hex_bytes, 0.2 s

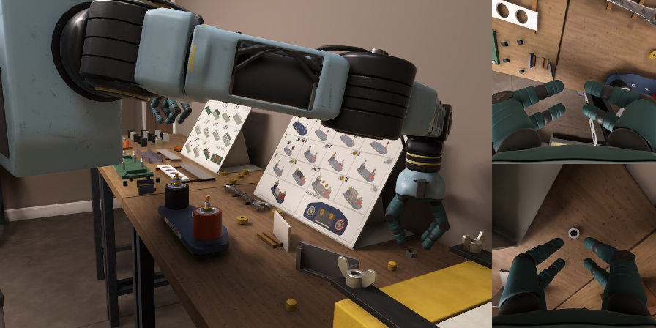R 330 284 688, 0 100 1, 92 0 -40, 28, tips 18 -22 131, 19 22 131, -19 23 132, -19 -22 131. L -204 128 1048, 0 100 0, 68 -1 -73, 24, tips 19 20 109, 19 -20 109, -19 -19 109, -19 20 109. Base. Camera 334, 1 21 98, 100 -3 0

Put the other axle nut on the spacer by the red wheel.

8088078C77F97EA783BF9800800800800800800800800800800800800800800800800800800C91800800800800800800800800800800800800800800800
